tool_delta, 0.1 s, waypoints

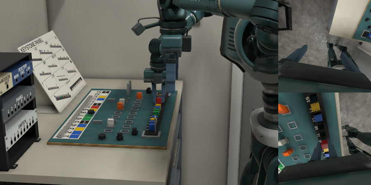R 67 550 1686, -1 100 1, 99 1 -14, 21. L 78 306 1084, 0 100 0, 14 0 99, 110. Base. Camera 1487, -1 30 96, 100 2 0

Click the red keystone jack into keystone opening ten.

R500499520500499500479 L500500500 B500500500
